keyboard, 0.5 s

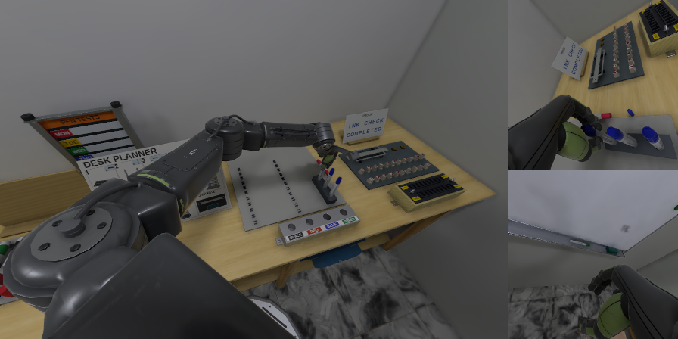R 786 241 -90, 0 100 -1, 93 -1 -36, 46, tips 15 16 124, 24 77 126, 7 77 126, -10 40 66, -22 39 60. L 282 535 503, -1 100 -1, -69 -1 -72, 7, tips 15 -35 124, 24 -56 125, 6 -58 125, -9 -40 59, -21 -40 53. Base. Head 34 48. Camera 655, 0 74 67, 100 0 0

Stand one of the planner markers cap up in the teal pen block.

R> x1 L> a27 r58 w11 i2 q2 l1 x7 ring -1 -1 -1 little 0 -1 -2
